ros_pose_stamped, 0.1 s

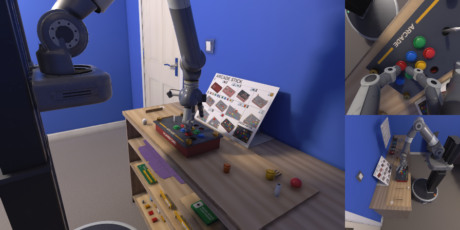R 488 -35 106, -1 1 -100, 77 63 0, 10, tips 0 -16 176, 30 125 157, 0 17 178, -30 124 157. Base. Camera -5 -688 477, 49 79 -36, 85 -53 1
pose: {position: {x: 0.4883, y: -0.0346, z: 0.1059}, orientation: {x: -0.428, y: -0.904, z: -0.002, w: 0.005}}
gripper: {position: 0.0100}
thumb: {thumb_x: 0.0000, thumb_y: -0.0160, thumb_z: 0.1759}
index: {index_x: 0.0303, index_y: 0.1247, index_z: 0.1569}
middle: {middle_x: 0.0000, middle_y: 0.0173, middle_z: 0.1778}
ring: {ring_x: -0.0303, ring_y: 0.1244, ring_z: 0.1567}
base: {forward: 0.0000, left: 0.0000, turn_left: 0.000}

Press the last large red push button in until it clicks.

pose: {position: {x: 0.4885, y: -0.0344, z: 0.1012}, orientation: {x: -0.429, y: -0.903, z: 0.000, w: 0.003}}
gripper: {position: 0.0061}
thumb: {thumb_x: 0.0000, thumb_y: -0.0152, thumb_z: 0.1759}
index: {index_x: 0.0303, index_y: 0.1250, index_z: 0.1566}
middle: {middle_x: 0.0000, middle_y: 0.0145, middle_z: 0.1778}
ring: {ring_x: -0.0303, ring_y: 0.1243, ring_z: 0.1568}
base: {forward: 0.0001, left: 0.0000, turn_left: 0.000}
